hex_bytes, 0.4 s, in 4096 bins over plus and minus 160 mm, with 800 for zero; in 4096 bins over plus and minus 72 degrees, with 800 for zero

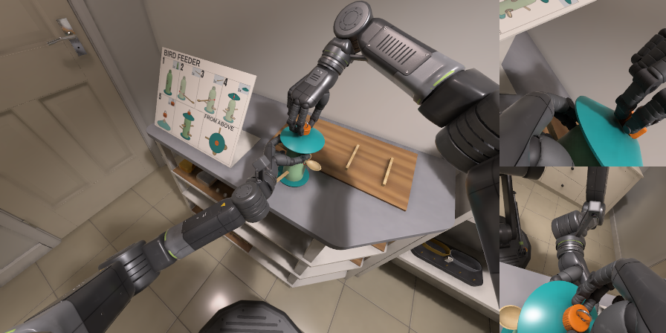R 140 308 404, 0 100 0, -82 0 -57, 27, tips 15 24 124, 24 65 126, 7 65 126, -10 40 66, -22 39 60. L 135 379 404, 91 5 41, 42 0 -91, 62, tips 15 -7 124, 24 -84 126, 6 -84 125, -10 -43 56, -22 -42 51. Base. Camera 507, 0 75 66, 100 0 0

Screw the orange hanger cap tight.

8037FD7FF7FE80181AE8481C9077B97FA7C87E67F47C97D88017FD7E080B80F7D4800800800800800800810800800800800800800800800800800800800800800800800800800
